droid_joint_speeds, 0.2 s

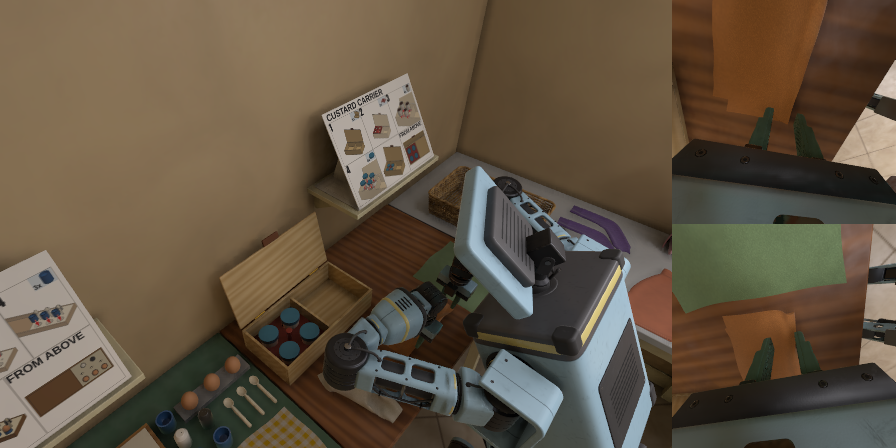R joints 130 31 -99 135 -94 83 14, 356 -94 56, 11 0 -99, -99 -1 -11, 30. L joints 127 33 -97 136 84 -86 13, 359 106 55, 11 0 -99, -99 0 -11, 30. Torso joints 337. Base. Camera 38 812 1141, 51 -57 -65, -74 -67 0

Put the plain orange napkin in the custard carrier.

[0.04, 0.05, 0.16, -0.33, 0.52, 0.07, -0.43, 0.73, 0.05, 0.05, 0.18, -0.34, 0.52, -0.05, -0.43, 0.73, 0.000, 0.000, 0.000, 0.00]
